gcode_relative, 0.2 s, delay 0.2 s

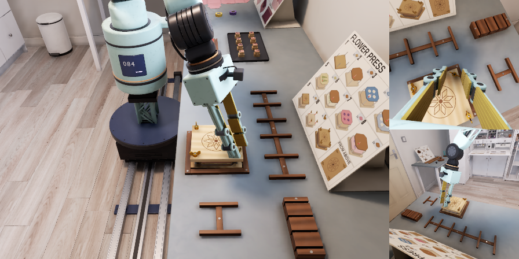R 860 443 85, 20 33 -92, 89 -46 2, 42. Base. Camera 1473 363 674, -75 -4 -65, -2 100 -4

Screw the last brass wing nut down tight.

G91 G1 X0.9 Y0.8 Z-2.6 A-5.1 B1.9 C5.9 S42.2
